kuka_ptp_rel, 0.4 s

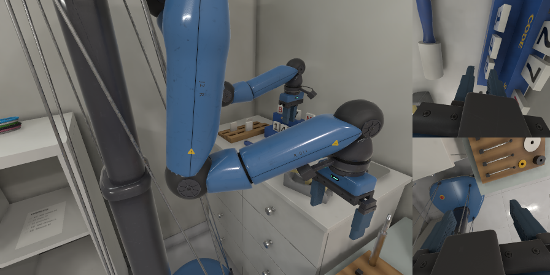R joints 18 -17 129 0 -112 -18, 305 -290 132, 0 0 -100, 0 -100 0, 94. L joints -3 24 84 -3 -107 100, 574 198 148, 0 5 -100, 99 12 1, 25. Torso joints 845. Base. Camera -63 -545 512, 28 86 -42, 94 -34 -7

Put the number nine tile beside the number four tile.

R: PTP_REL {A1 0.08, A2 0.14, A3 -0.20, A4 0.02, A5 0.00, A6 -0.07}
L: PTP_REL {A1 2.86, A2 -12.69, A3 19.38, A4 -0.41, A5 -4.99, A6 -3.29}
L: GRIP(63.3)
